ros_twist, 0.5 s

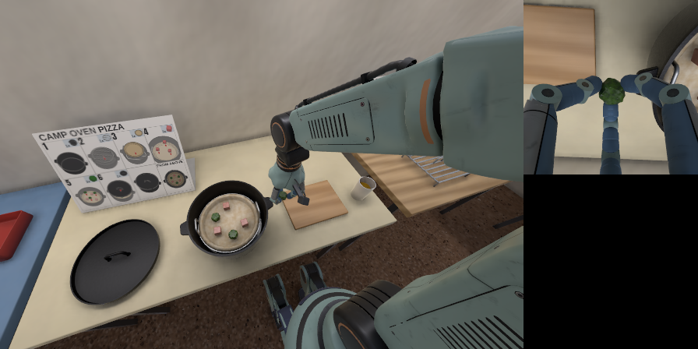R 301 39 152, 1 -1 -100, 46 89 -1, 23, tips 0 -19 147, 18 10 146, -17 9 147. Base. Camera 52 187 620, 58 -18 -79, -30 -95 0

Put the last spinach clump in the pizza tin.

twist: {linear: {x: 0.043, y: 0.203, z: -0.034}, angular: {x: 0.01, y: 0.00, z: -0.06}}
gripper: {position: 0.008}
thumb: {thumb_x: 0.000, thumb_y: 0.000, thumb_z: 0.000}
index: {index_x: 0.000, index_y: 0.000, index_z: 0.000}
middle: {middle_x: 0.000, middle_y: 0.000, middle_z: 0.000}
cmd_vel: {linear: {x: 0.000, y: 0.000}, angular: {z: 0.000}}
